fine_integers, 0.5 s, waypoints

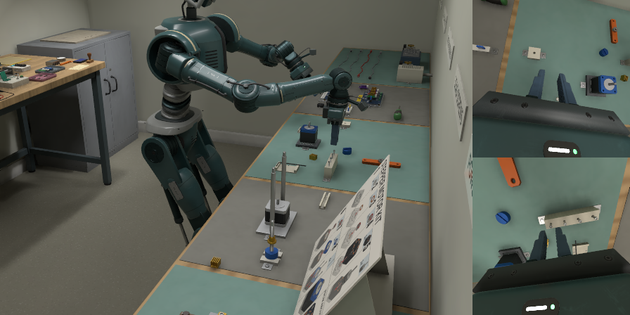R 608 -169 94, -1 1 -100, 3 -100 -1, 19. L 473 198 148, 67 -6 -74, -10 -100 0, 26. Base. Camera 820 -1769 714, -30 87 -40, 94 33 0
60824,-16872,9448,-31299,-445,219,1854,47260,19832,14844,28954,-1415,11201,2613,0,0,0

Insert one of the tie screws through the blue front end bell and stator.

61097,-16818,6621,-31390,-442,177,1854,47260,19829,14843,28952,-1415,11202,2614,4,0,0
